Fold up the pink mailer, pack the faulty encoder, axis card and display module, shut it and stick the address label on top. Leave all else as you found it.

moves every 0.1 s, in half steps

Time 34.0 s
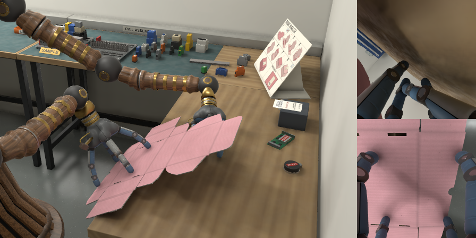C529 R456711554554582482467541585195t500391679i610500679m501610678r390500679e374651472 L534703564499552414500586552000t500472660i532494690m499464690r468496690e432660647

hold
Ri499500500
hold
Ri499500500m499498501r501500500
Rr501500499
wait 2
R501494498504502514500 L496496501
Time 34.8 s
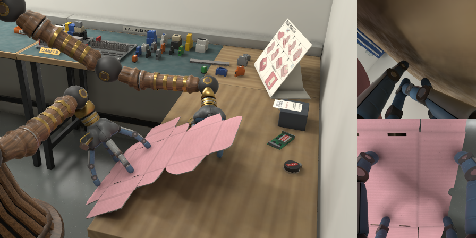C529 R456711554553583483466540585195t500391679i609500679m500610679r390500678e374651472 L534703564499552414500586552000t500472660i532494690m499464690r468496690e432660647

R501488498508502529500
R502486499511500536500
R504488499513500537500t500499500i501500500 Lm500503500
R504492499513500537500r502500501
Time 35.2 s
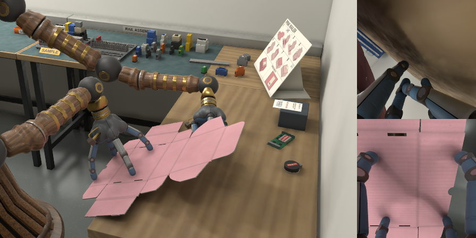C529 R456709553531594490459523588195t500390679i610500679m500609679r390500678e377648473 L534703564499552414500586552000t500473661i532495690m499464690r468496690e432660647

R505494497513500537500m501500500 Lm500504500
R505500497511500534500m500501500 Lm500506499
R504508499510500530500e523490521 Li501500500m500507499
R504512499510500530500r502501502 Lt500499499m500506499
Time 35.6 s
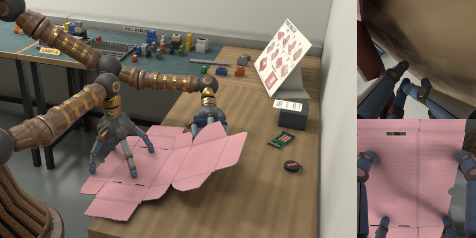C529 R456707554512599496456509589195t500389678i610500679m500610679r390499678e381645476 L534703564499551414500586551000t500474661i531495690m499464691r468496690e432660647

R502516499508500529500t500502501i499500500 L496496499
R501518498507500521500 L494480500504504499500t500496497m500504499
L487464503509510498500t500496496
R498520499503500511500t500503501r503502501 L476452504511518499500t500499499i499500500m501503498
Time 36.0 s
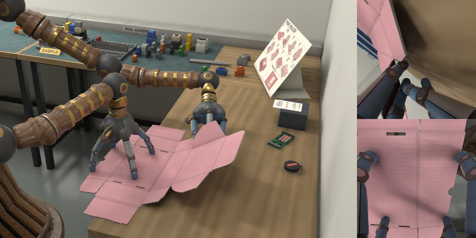C529 R457707553505600498455504589195t500389678i610500678m500610679r389499679e383644477 L532700564496554416502584554000t500473661i533495690m499464691r468496690e433658647

Rm500500499 L464448502511524499500t500498497i499500500m501505498e519466505
L454454502511528497500t500500499m502507497
L449466503511530499500t500498497m502506497
Rt500504502i499500501m501500500r504503502 L465480499508520500500m502506497
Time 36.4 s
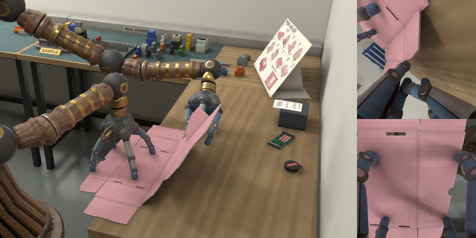C529 R457707553505600498456504590195t500389678i610500678m499610678r389499678e384644477 L523690566480561423515579559000t500474661i528497689m499470688r468496690e436654649

Lm502504498
Lm501502499
Rt500504502r505503502 L495500496500502500500i505497501m501499500
Rm501499501 Lt500500499m501499501
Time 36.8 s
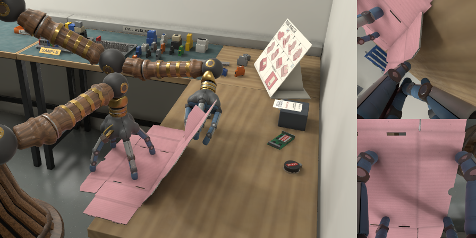C529 R457707553505600498456504590195t500389679i610500679m500610678r389499679e384644477 L522690566479561424516579559000t500473660i527497689m499469687r468496690e436653648

Rt500505501 Lt500499498i506496501m501499501
Rt500505501 L493498494t500500499i507496501m501501500
Ri498500500r505503502 L480494484504512499500t500498498i508496501m501502500
L464490471507524496500t500499500i510496502m501503500
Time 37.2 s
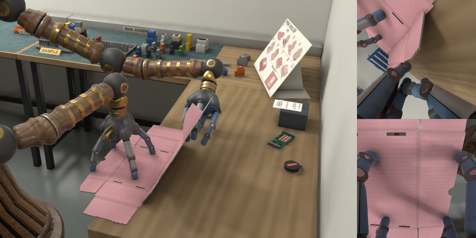C529 R457707553505600498456504590195t500389678i610500679m501610679r389500679e383644477 L520689565474563426520578559000t500474660i526498688m499468688r468496690e437652647

Rm500498501r506503502 L451488468509526496500t500498498i511495502m501500500
L442492469509524496500t500499499i510493502m500501499
Rt500506502i499499501 L442498478505522497500t500498498i510493502m500499499
R496522501504496509500 L441508488502520499500t500499500m500501500
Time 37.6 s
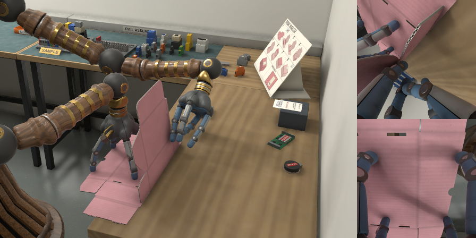C529 R457707553505600498456504590195t500390678i610500679m500610679r389500678e384644477 L508688560464567435533574558000t500473659i534492690m499467688r468496690e437651643

R494524500502498507500 L443518495502518501500t500498499i507497501m500499500
R493524502502498507500r507502502 L446526500501520502500t500499500i504499501
R493524502502498507500t500505502 L452536501499524502500t500499499i506501501m500501500
R495526503500498506500m500498500 L459540499500526500500t500498499m500501500
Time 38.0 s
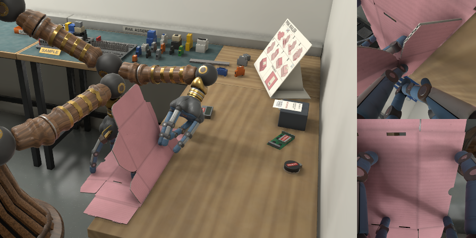C529 R457707553509600497456507590195t500390678i610500679m500610679r390501678e383645477 L498694560454567442542574552000t500472660i526487687m499466689r468496690e434656643

R496524501502498507500t500506503 L473528499500516500500i511503503
Rr507502503 L486514498500506500500i513504504m500501500
Lt500502501i516504504
L494508498t500500499i521505505
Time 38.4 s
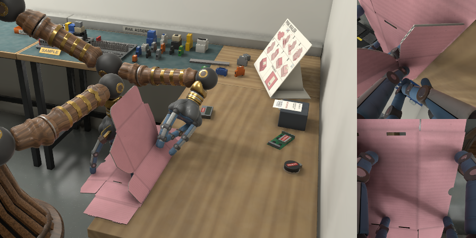C529 R457708553510599496456508589195t500390679i610500679m500610679r390500678e383645477 L496696560451567444544574550000t500472660i522487686m499465689r468496690e434655641

Rr507502503 L499504498502498501500t500500499i519506505
Ri498500500m499498501 L515486498502484501500t500501502i523507506m500502500
Rt500506502 L535466499500472500500i522508505
R498518501506498514500 L553462502498472499500i520509504
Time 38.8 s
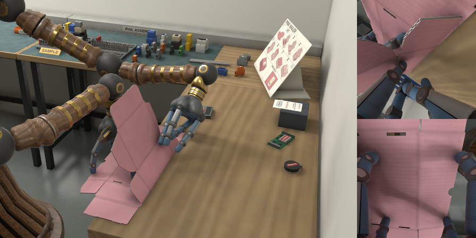C529 R457708553510599496456508589195t500390679i609500679m500610679r390500679e383645477 L501691559458567438537574556000t500473662i538492691m499466689r468496690e434656643

R498516501507498519500t500506502i499500500m500498501 L565470504498476499500t500497497i518509502m500502500
R498514499507498521500 L570486511498474501500t500497498i511507501
R498516499507498519500r508502503 L566498518496472501500t500497497i511504501
Rr508501503 L559506520491470502500i508501500m500502500
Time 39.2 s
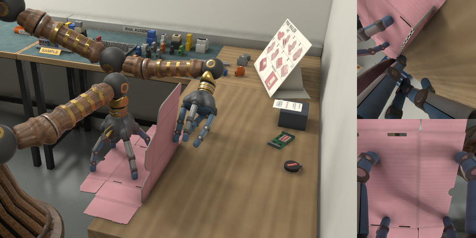C529 R457706553504600498456504590195t500391679i609500679m500610679r390501679e384644478 L516689562470564430525577559000t500472660i546500692m499464690r468496690e438649643

R495520503504498514500 L553510519491472502500t500501500i506500500
L548516513491472502500t500499500i501499499m500502500
R496520501i501500500r508501503 L545516510491472502500t500498498i495497499
R496516501 L537516531496478501500t500497498i494495499m500503500
